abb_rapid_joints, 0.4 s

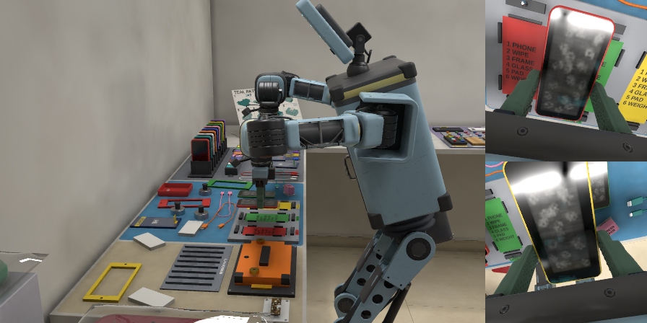R joints 116 33 -88 123 -82 92 -90, 365 -101 1052, 1 0 -100, 0 -100 0, 74. L joints 111 35 -105 122 -96 78 -92, 373 122 937, 1 0 -100, 1 -100 0, 63. Torso joints 468. Base. Camera 234 1610 1486, 13 -96 -27, -99 -13 -2
T_ROB_R: MoveAbsJ [115.7,33.0,-87.7,122.7,-81.8,91.9,-90.2], vmax, fine, tool0;
T_ROB_R: g_MoveTo 74.3;
T_ROB_L: MoveAbsJ [111.2,35.1,-104.7,122.5,-95.6,77.7,-91.8], vmax, fine, tool0;
T_ROB_L: g_MoveTo 63.2;
Set_torso [467.9];
Set_base [0.0,0.0,0.0];

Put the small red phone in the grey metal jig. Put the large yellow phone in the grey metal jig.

T_ROB_R: MoveAbsJ [115.7,33.2,-87.7,122.6,-81.9,91.9,-90.4], vmax, fine, tool0;
T_ROB_R: g_MoveTo 64.3;
T_ROB_L: MoveAbsJ [111.2,35.0,-104.7,122.3,-95.5,77.8,-91.9], vmax, fine, tool0;
T_ROB_L: g_MoveTo 53.2;
Set_base [-22.2,41.7,0.0];
